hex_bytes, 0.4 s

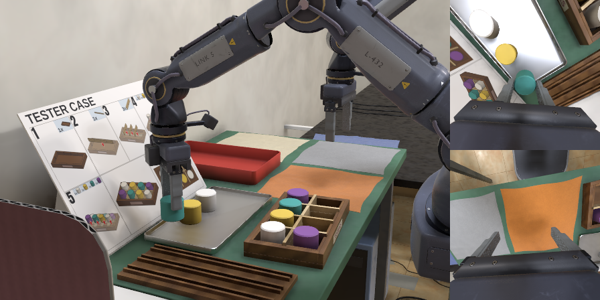R 274 344 1310, 0 100 0, -50 0 -87, 110. L -111 393 997, 0 100 0, 40 0 -92, 45. Base. Camera 472, -1 28 96, 100 2 0

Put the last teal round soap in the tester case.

8008008008008008000009F69266A1800800800A56800800800
